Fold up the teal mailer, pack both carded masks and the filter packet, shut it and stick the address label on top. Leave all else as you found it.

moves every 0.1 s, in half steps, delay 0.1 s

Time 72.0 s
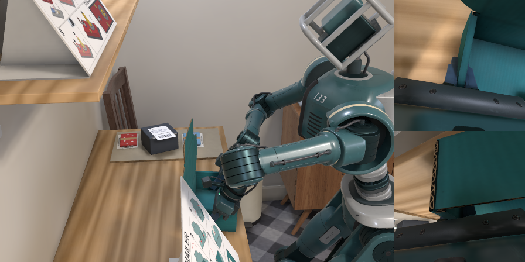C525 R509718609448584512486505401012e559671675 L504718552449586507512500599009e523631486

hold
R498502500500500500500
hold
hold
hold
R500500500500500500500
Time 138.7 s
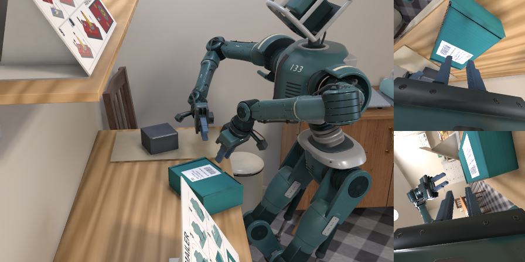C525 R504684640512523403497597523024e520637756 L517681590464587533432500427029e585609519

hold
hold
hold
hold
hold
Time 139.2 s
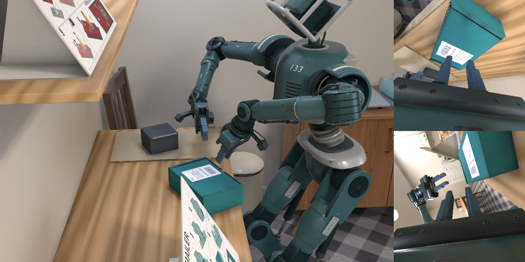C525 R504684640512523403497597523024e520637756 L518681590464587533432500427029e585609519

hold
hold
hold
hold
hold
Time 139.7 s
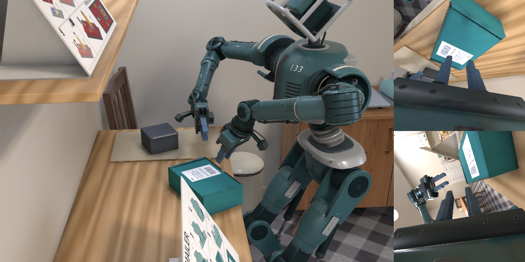C525 R504684640512523403497597523024e520637756 L518681590464587533432500427029e585609519

done
